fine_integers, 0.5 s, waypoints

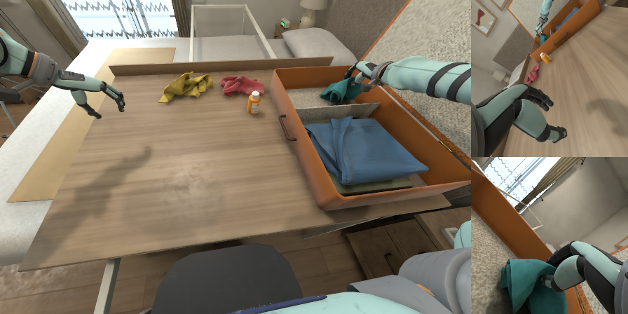R 673 -532 97, 42 -5 -90, 91 0 42, 7, tips 10 31 103, 17 50 105, 4 52 105. L 553 270 134, 0 0 -100, -43 90 0, 44, tips 13 -11 105, 18 -68 105, 4 -67 105. Base. Head -9 46. Camera 169 -13 431, 54 -10 -83, -15 -99 3
67316,-53229,9734,19704,19508,3900,668,961,3140,10288,1713,4977,10466,387,5159,10476,55349,26996,13389,-6848,30634,-33,4361,1287,-1132,10471,1769,-6757,10514,354,-6750,10542,0,0,0,-1494,7980

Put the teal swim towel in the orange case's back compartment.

65579,-53172,9332,19881,19723,3568,0,1432,4069,9996,1677,4238,10202,312,4823,10363,55351,27011,13382,-6849,30635,-40,4376,1276,-1110,10470,1764,-6732,10515,356,-6744,10542,-7,3,3,-1492,7981
